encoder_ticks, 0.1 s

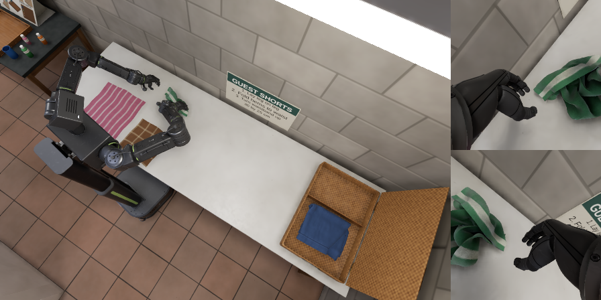R joints 98 30 -123 105 46 -55 94, 549 -92 155, -1 -1 -100, 100 5 -1, 35, tips 13 16 104, 18 63 105, 3 64 105, -10 64 102, -24 66 91. L joints 99 40 -122 105 49 -49 82, 563 149 169, -1 0 -100, -100 9 1, 33, tips 13 -18 104, 18 -63 105, 3 -65 105, -11 -64 102, -23 -66 92. Torso joints 796. Base. Camera 112 -802 1583, 28 20 -94, 65 -76 3
3161,2387,650,3238,2574,1418,3119,35,13,16,104,18,63,105,3,64,105,-10,64,102,-24,66,91,3176,2501,656,3239,2600,1490,2981,33,13,-18,104,18,-63,105,3,-65,105,-11,-64,102,-23,-66,92,796,0,0,2048

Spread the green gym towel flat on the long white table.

3098,2335,642,3156,2508,1431,3175,33,12,18,104,18,63,105,3,63,105,-10,63,102,-24,66,91,3117,2465,650,3131,2548,1581,2958,34,13,-16,105,18,-62,105,3,-63,105,-11,-63,102,-23,-65,92,793,0,0,2048
